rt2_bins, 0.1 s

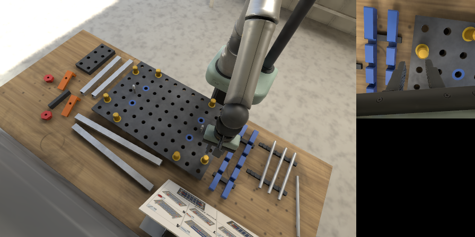R 529 128 112, 14 3 -99, 19 -98 0, 34. Base. Camera 838 110 807, -45 -21 -87, -52 85 7

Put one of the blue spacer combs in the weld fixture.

0 115 141 126 127 134 118 177 128 128 128
